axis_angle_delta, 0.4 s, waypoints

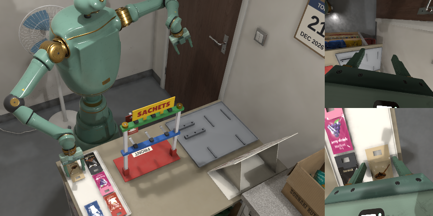R 373 -441 28, 33 -11 -94, -33 -94 0, 75. L 380 416 386, 21 37 -90, 45 78 43, 77. Base. Camera 1314 -998 1543, -43 57 -70, 76 65 7

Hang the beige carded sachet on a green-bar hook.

right position: 0.1 -0.2 -0.8; rotation: -0.86 -0.51 -0.03 0.1
left position: 0.1 0.0 0.0
base: 0.0 0.0 0.1
